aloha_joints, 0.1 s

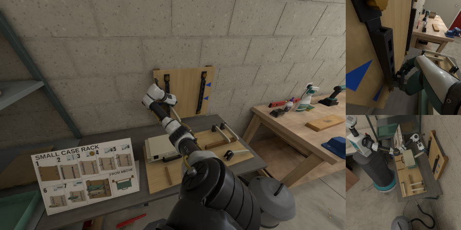R joints 38 45 65 -11 -98 116, 429 -720 272, 36 -37 -86, -72 -70 0, 28, tips 10 26 123, 25 68 125, 6 69 125, -10 42 56, -21 41 51. Torso joints 438. Base. Head -60 36. Camera 35 -84 707, 40 -70 -59, -87 -50 0
[0.665, 0.787, 1.142, -0.197, -1.713, 2.032, 0.29, 0.010, 0.026, 0.123, 0.025, 0.068, 0.125, 0.006, 0.069, 0.125, -0.010, 0.042, 0.056, -0.021, 0.041, 0.051, 0.438, 0.000, 0.000, 0.000, -1.053, 0.620]

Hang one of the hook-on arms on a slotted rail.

[0.717, 0.765, 1.073, -0.240, -1.675, 2.023, 0.13, 0.019, 0.062, 0.109, 0.021, 0.050, 0.119, 0.006, 0.049, 0.116, -0.010, 0.042, 0.056, -0.021, 0.041, 0.052, 0.438, 0.000, 0.000, 0.000, -1.050, 0.620]
